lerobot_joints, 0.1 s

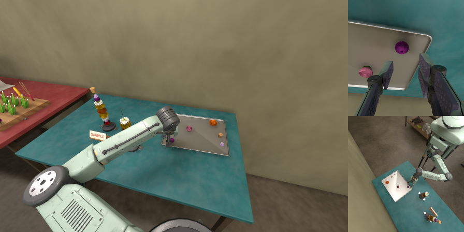R joints -76 82 83 129 -63 -85 -57, 712 95 81, 49 6 -87, -11 99 0, 41. Torso joints 617. Base. Head 8 39. Camera 241 11 598, 77 10 -63, 13 -99 0
{"j1.pos": -76.0, "j2.pos": 81.6, "j3.pos": 82.6, "j4.pos": 128.7, "j5.pos": -63.0, "j6.pos": -85.0, "j7.pos": -56.9, "grip.pos": 35, "t1.pos": 617.5, "forward.pos": 0.0, "left.pos": 0.0, "turn_left.pos": 0.0, "pan.pos": 7.6, "tilt.pos": 39.2}

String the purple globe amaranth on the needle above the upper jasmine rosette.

{"j1.pos": -75.1, "j2.pos": 81.5, "j3.pos": 83.4, "j4.pos": 128.3, "j5.pos": -62.2, "j6.pos": -84.2, "j7.pos": -57.3, "grip.pos": 35, "t1.pos": 617.0, "forward.pos": -0.1, "left.pos": 0.0, "turn_left.pos": 0.0, "pan.pos": 7.7, "tilt.pos": 39.2}
